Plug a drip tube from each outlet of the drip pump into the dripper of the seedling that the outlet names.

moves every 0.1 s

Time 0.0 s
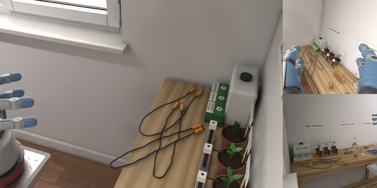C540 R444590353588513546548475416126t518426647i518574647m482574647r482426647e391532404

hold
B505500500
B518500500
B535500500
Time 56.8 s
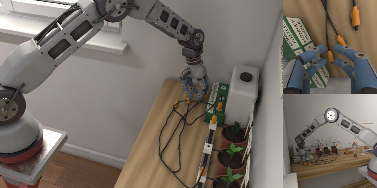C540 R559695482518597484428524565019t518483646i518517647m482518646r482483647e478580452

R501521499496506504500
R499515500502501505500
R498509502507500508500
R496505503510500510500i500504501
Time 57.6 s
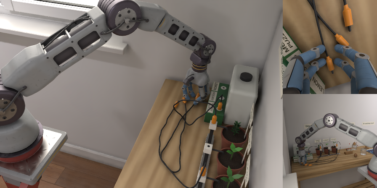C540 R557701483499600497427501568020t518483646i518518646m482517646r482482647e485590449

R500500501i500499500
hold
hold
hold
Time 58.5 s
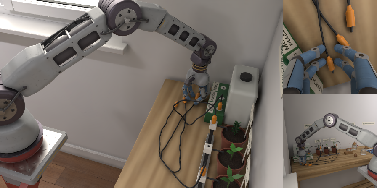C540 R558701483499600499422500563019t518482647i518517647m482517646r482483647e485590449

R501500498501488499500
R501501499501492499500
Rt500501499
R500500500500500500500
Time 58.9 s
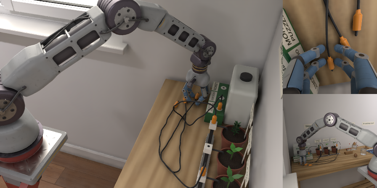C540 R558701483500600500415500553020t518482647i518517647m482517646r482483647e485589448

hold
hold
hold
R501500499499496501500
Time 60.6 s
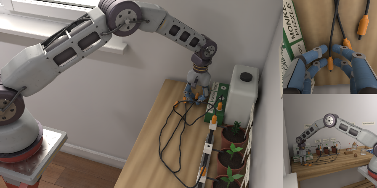C540 R559701483499600498408500539008t518488646i518512647m482515646r482487646e486590448

Rt500504500i500495500r500499500
Rt500504500i500495500
Rt500504500i500495500m500501500
Rt500505500i500495500
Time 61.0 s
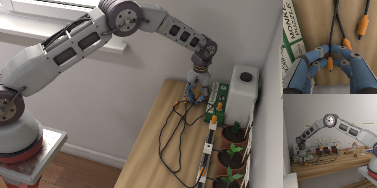C540 R559701483499600498408500539002t518491647i518509647m482515646r482486646e486590449

Rt500501499i500497499m500499500r500501500
R499509499t500518490i500473485m500474488r500525488
Rt500533477i500455464m500455468r500545468
Rt500541466i500446446m500447451r500552451
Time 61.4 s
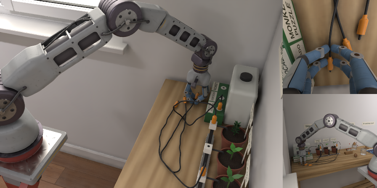C540 R558701483499600498408500539000t518493646i518509646m482513646r482488646e486591449

Rm500448452
Rt500535470i500450450m500448454r500551454
hold
hold
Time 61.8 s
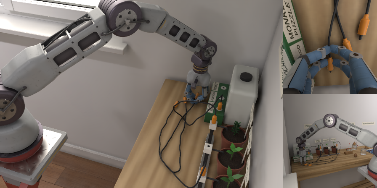C540 R559701483500600499408500539000t518497644i518506645m482512644r482489644e486590449

R499495500
R498484500497498499500
R498474502491492495500
R497471503484486492500
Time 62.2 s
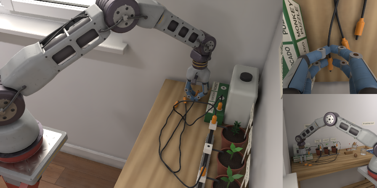C540 R558696482503600493406505535000t518497644i518506645m482512644r482489644e483587450

R496472503480482489500
R496474502478480488500
R497476502476479488500
R498479502476479488500
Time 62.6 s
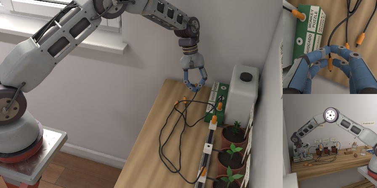C540 R558684483525591467404527502000t518497644i518506645m482512644r482489644e474580457

R498481500476479487500
R499481499477479487500
R501483498476479487500
R503484496476479488500
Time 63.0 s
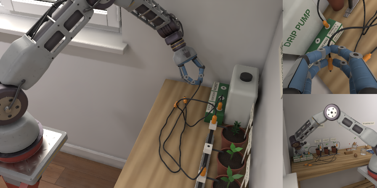C540 R558676482553570452415538463000t518497644i518506645m482512644r482489644e467576463

R505485495476479488500
R507485494477479487500
R510489493477479487500
R514491491477479487500
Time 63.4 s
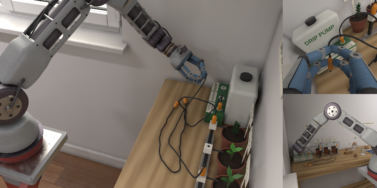C540 R562669479578542453439533428000t518497644i518506645m482512644r482489644e464574465

R517495489476479487500
R519497488476479487500
R522502489477480487500
R524508489479481488500
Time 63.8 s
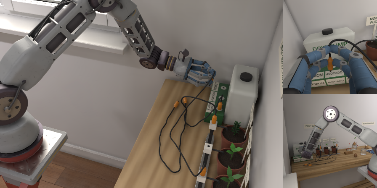C540 R570667475595512471469513406000t518497644i518506645m482512644r482489644e471580462

R525516490485486492500
R524520491491491495500
R517518494
R509514497
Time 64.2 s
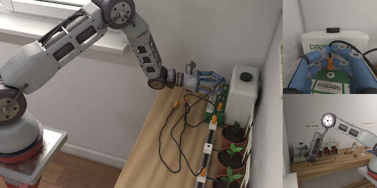C540 R580674472599500484484500401000t518497644i518506645m482512644r482489644e480590458

R504507499
hold
hold
hold
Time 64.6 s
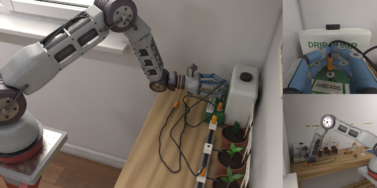C540 R581676472599500484484500401000t518497644i518506645m482512644r482489644e481592458

R499503501
R499506501
R500507500
R500507500
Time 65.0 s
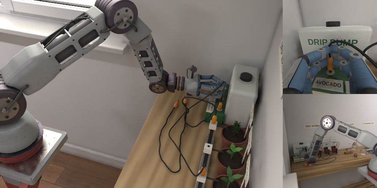C540 R581678472599500484484500401000t518497644i518506645m482512644r482489644e482594459

R500507500
R500507500m500449454
hold
hold
hold
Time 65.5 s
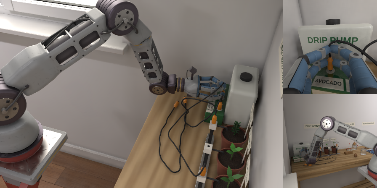C540 R581679472599500484484500401000t518497644i518506645m482512644r482489644e483595459

R500507500
R499511500
R499512500
R499514500
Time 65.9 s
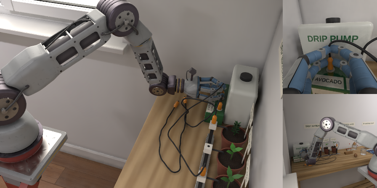C540 R581680472599499484484501401000t518497644i518506645m482512644r482489644e483596460

R499515500
R499515500
hold
hold
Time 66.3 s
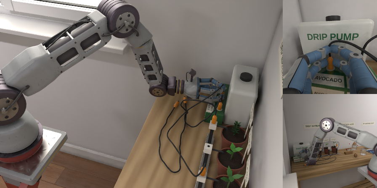C540 R581681472599498484484501401000t518497644i518506645m482512644r482489644e483598460

R499508500
R499504500
R499501500
R500499500
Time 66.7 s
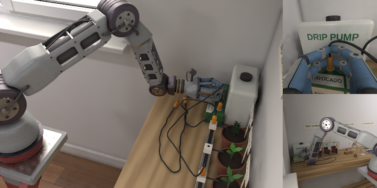C540 R581681472599500484484500401000t518497644i518506645m482512644r482489645e483597460

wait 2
Rt501533474i500453457m500452460r500548460
R499501500t501516489i500471481m500468482r500531482
Rt501494500i500500498m500495498r500504498
Rt501486502i500512502m500506502r500493502
Rt501485503i500515503m500507502r500493502
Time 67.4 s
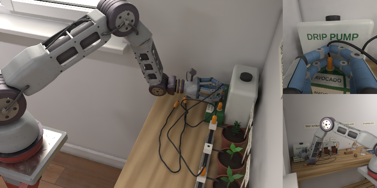C540 R581681472599500484484500401000t518492644i518508644m482513645r482486646e483596459

Rt501485503i500511502m500507502r500494501
Rt500488503m500503501r500496501
Rt500489502i500501500r500499500
Rr500501500
Rt500491502
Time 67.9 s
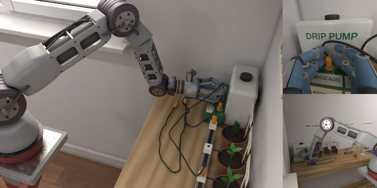C540 R581681472599500484484500401020t518483646i518518646m482519647r482480647e483597459

Rm500499500
Rm500486497r500515497
hold
Rr500518496
Rm500490498r500519494
Rm500485495
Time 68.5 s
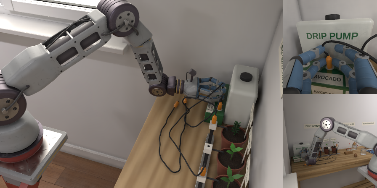C540 R580682472599501484484500401020t518482646i518518647m482511647r482485648e483597460

Rm500481493
Rm500479490
Rm500477488r500519493
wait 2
Rt501487501m500493497
Rm500489494
Rm500485492
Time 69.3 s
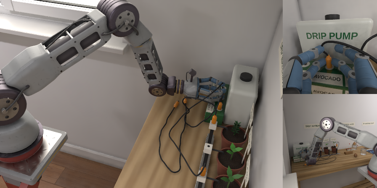C540 R580682472599501484484500401022t518480645i518518647m482509646r482484649e483596459

Rm500481490
R501498502m500478488
Rm500477487
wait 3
Rt500476501m500492497
Rt500466501m500489496
Rm500485495
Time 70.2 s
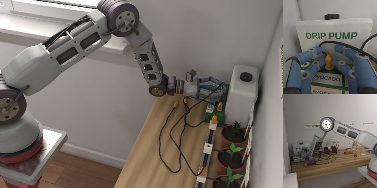C540 R580682471599501484484500401027t517475645i518518647m482509646r482483649e483597459

Rm500482493
Rm500480491
Rm500479489
Rm500480488
hold
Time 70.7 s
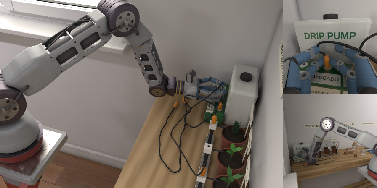C540 R580682470599501483483500401032t517471646i518518647m482504645r482480650e483596459

hold
Rt501513501m500500498
Rt501518501
Rm500498497
Rm500490495
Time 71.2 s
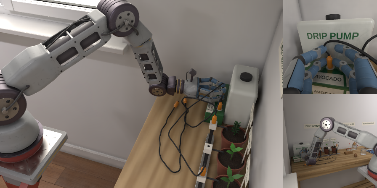C540 R580682472599501484484500401015t518487646i518518647m482513646r482487649e483597460

Rm500482493
Rm500480492
hold
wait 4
R500497500
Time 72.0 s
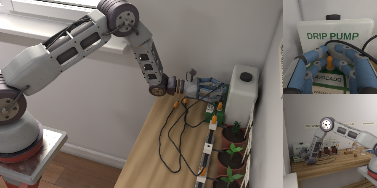C540 R581681472599500484484500401014t518488647i518518647m482512646r482487649e483597460

hold
hold
Rt500502500m500502499r500494500
Rm500513499r500490500
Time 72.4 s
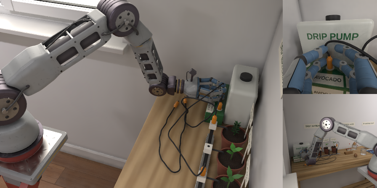C540 R581681472599500484484500401014t518488647i518518647m482512646r482485649e483596460

Rm500511497r500486500
Rm500513499r500492500
R500500500m500505501r500500499
Rm500500503
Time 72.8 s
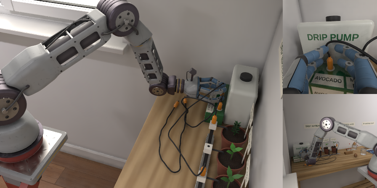C540 R581681472599500484484500401012t517490647i518518647m482525645r482476648e483596460

Rm500497502r500504498
hold
hold
R499500500500500502500
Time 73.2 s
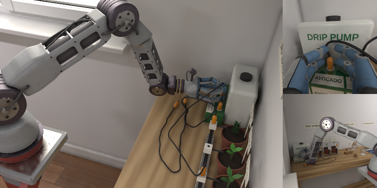C540 R581681472599500484484500401012t518490647i518518647m482522646r482479647e483596460

R498500501501500505500
R498499501502500510500
R497500502502500514500
R495499502502500515500
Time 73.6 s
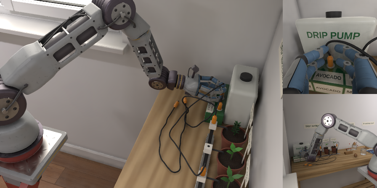C540 R580681473597516484484500401012t518490647i518518647m482522646r482479647e480590458

R495499503503500516500
R495499502503500517500
R495499502503500517500
R494500502503500516500
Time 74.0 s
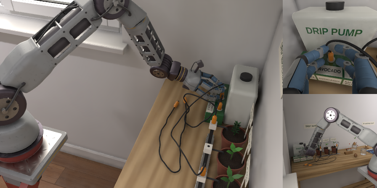C540 R578681473591539485483500401012t518491647i518518647m482522646r482479647e476580455

R494500501503499516500
R494499501503499516500
R495499500502500517500
R495500500502500516500
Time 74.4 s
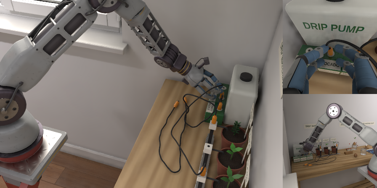C540 R576682473580559487484500401012t519490647i518518647m482522646r482479647e473573451

R495500500503500515500
R496501500502500512500
R497501501501499508500
R497501501501499504500
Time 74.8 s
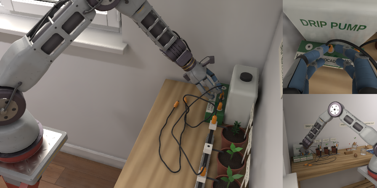C540 R575682473570570489484500401012t520490647i518518647m482522646r482479647e472571448

R497501500500500502500
hold
R498502501
hold
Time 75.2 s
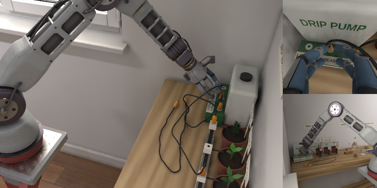C540 R575682473570571489484500401012t520491647i518518647m482522646r482479647e472570448

hold
R500502501
R503502502
R506502503
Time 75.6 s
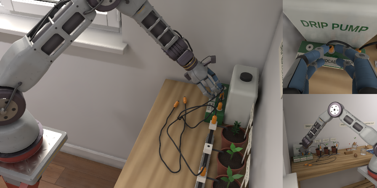C540 R576682474570571489484500401010t519492646i518518647m482522646r482479647e473571448

R509501503
R510501502
R510502500
R509502499500500500500
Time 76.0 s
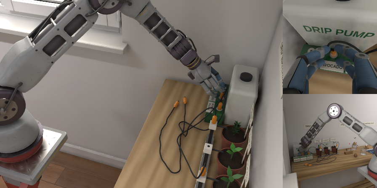C540 R579682475570571489484500401008t518494645i518518647m482522646r482479647e474573448

hold
hold
R500500500
hold
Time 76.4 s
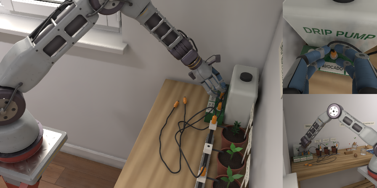C540 R580681475570571489484500401008t518494645i518518647m482522646r482479647e475573448

hold
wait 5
R502502501
R502503502
R503504503
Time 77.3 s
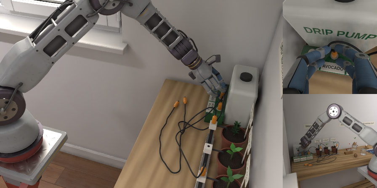C540 R580682475570571489484500401007t518495644i518518647m482522646r482479647e475574449

R503504503
R502504502
hold
hold
Rt500477503
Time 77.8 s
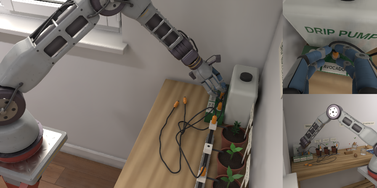C540 R580682476570571489484500401005t518497643i518518647m482522646r482479647e475575449

Rt500468504
Rt500457507
Rt500457505
Rt501457504
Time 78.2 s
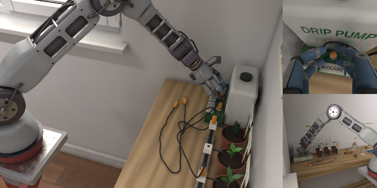C540 R580683474570571488483500401017t518486644i518518647m482522646r482479647e476575449

Rt501462500
Rt500480499
Rt500488499
hold
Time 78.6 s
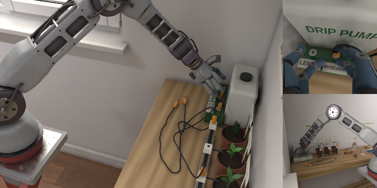C540 R581683476570571489484500401067t518437647i518520647m482522646r482479646e475575449

hold
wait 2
R500502500
hold
hold
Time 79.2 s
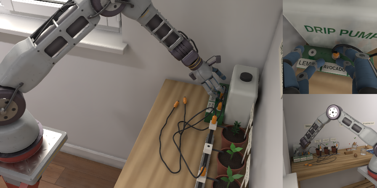C540 R581683476570571489484500401069t518434646i518519647m482522646r482479646e476575449

hold
R499500497t500515500i500499500m500498501r500503500
R497500494t500518500m500496501
R494499492t500518500i500499500m500496500r500503500
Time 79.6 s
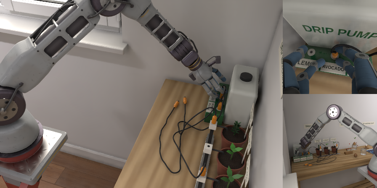C540 R580683475570571489484500401056t518446647i518518647m482521647r482481647e475575449

R492497492t500513500
R488496495t500511500
R485496499t500511500
R480496502t500511500
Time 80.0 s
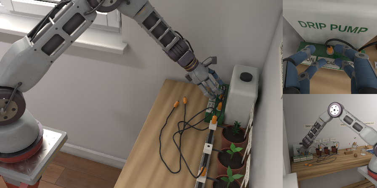C540 R575682473570571489484500401040t518462647i518518647m482518646r482482646e473571448

R476495502t500511500
R472494502502502501500t500511500
R472494501504505501500t500511500
R479495500505507502500t500508500i500499500
